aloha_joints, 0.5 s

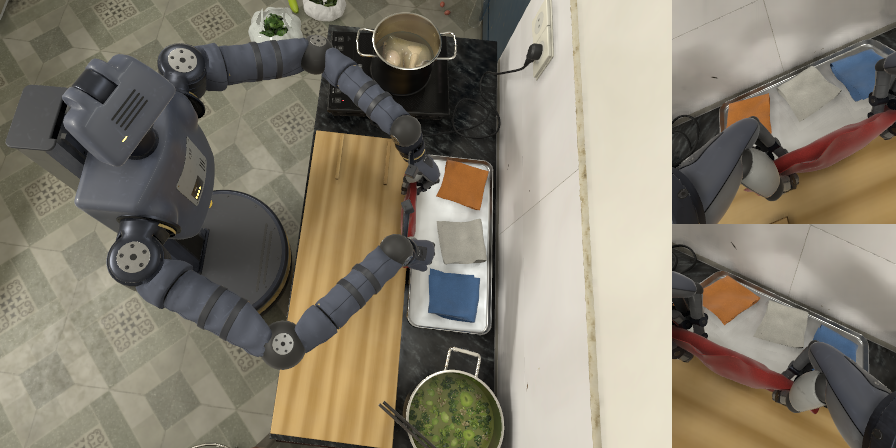R joints 84 27 -90 76 76 -60 61, 646 -64 823, -23 31 -92, 97 -1 -25, 0, tips 14 31 126, 17 49 125, 7 44 67, -10 42 60, -22 40 54. L joints 75 28 -76 74 68 -66 53, 655 88 818, -23 -30 -93, -97 1 24, 9, tips 15 -20 124, 18 -44 123, 6 -44 68, -10 -41 61, -22 -41 54. Torso joints 581. Base. Camera 473 -404 2007, -2 31 -95, 100 9 1
[1.307, 0.489, -1.319, 1.297, 1.195, -1.153, 0.922, 0.10, 0.015, -0.020, 0.124, 0.018, -0.044, 0.123, 0.006, -0.044, 0.068, -0.010, -0.041, 0.061, -0.022, -0.041, 0.054, 1.462, 0.470, -1.571, 1.325, 1.321, -1.047, 1.056, 0.00, 0.014, 0.031, 0.126, 0.017, 0.049, 0.125, 0.007, 0.044, 0.067, -0.010, 0.042, 0.060, -0.022, 0.040, 0.054, 0.581, 0.000, 0.000, 0.000]

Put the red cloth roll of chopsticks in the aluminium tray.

[1.324, 0.343, -1.290, 0.958, 1.276, -1.147, 0.704, 0.08, 0.015, -0.021, 0.124, 0.018, -0.042, 0.122, 0.006, -0.044, 0.068, -0.010, -0.041, 0.061, -0.021, -0.041, 0.054, 1.434, 0.327, -1.527, 1.006, 1.415, -1.057, 0.847, 0.00, 0.015, 0.042, 0.123, 0.018, 0.042, 0.123, 0.006, 0.044, 0.067, -0.010, 0.042, 0.060, -0.021, 0.040, 0.054, 0.581, 0.000, 0.000, 0.000]
